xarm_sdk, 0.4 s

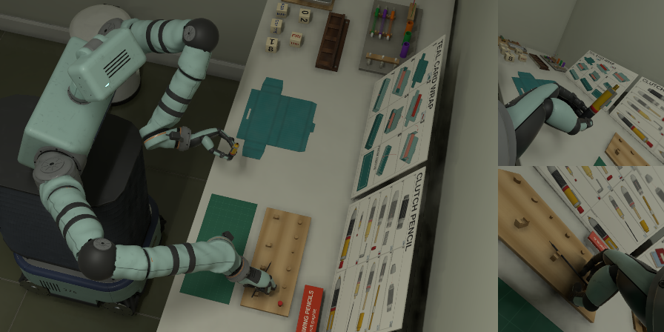R 671 -305 6, 0 0 -100, 100 0 0, 7, tips 14 25 90, 15 53 91, 6 36 62. L 517 3 119, 87 -41 -26, -43 -90 -1, 10, tips 12 -28 104, 17 -50 105, 3 -50 104. Base. Camera 791 -1051 1777, -11 52 -84, 97 24 2
right.set_servo_cartesian([671.3, -305.3, 6.0, 179.8, 0.1, 89.9])
right.set_gripper_position(71)
right.move_thumb(14.4, 25.4, 90.2)
right.move_index(14.7, 53.4, 91.3)
right.move_middle(5.6, 36.0, 61.5)
left.set_servo_cartesian([517.2, 3.0, 119.2, -178.8, -75.0, -26.5])
left.set_gripper_position(106)
left.move_thumb(12.1, -27.5, 104.2)
left.move_index(17.1, -49.8, 105.1)
left.move_middle(3.1, -50.5, 104.4)
base.move(0.0, 0.0, 0.0)

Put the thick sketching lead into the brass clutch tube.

right.set_servo_cartesian([672.5, -304.8, 7.0, 179.9, 0.0, 87.7])
right.set_gripper_position(74)
right.move_thumb(14.2, 24.6, 91.0)
right.move_index(14.0, 53.7, 91.3)
right.move_middle(5.6, 36.7, 62.2)
left.set_servo_cartesian([517.2, 3.0, 119.3, -178.8, -75.0, -26.5])
left.set_gripper_position(0)
left.move_thumb(15.5, -49.5, 95.1)
left.move_index(16.7, -35.1, 99.0)
left.move_middle(3.7, -43.0, 100.7)
